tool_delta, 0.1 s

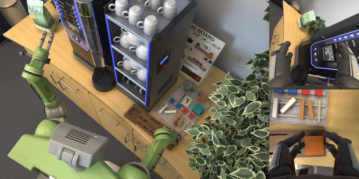R 196 1429 421, 30 90 31, 78 -5 -62, 47, tips 18 -32 147, 18 32 146, -18 34 147, -18 -35 147. L -484 1053 785, -9 44 89, 46 -78 43, 126, tips 18 74 147, 18 -74 147, -18 -74 147, -18 74 147. Base. Camera 1493, -1 89 45, 100 2 0

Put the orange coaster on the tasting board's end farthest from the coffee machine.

R497500508500500500501t500499500i500500500m500484496r500516497 L500500500500500500500 B500500500
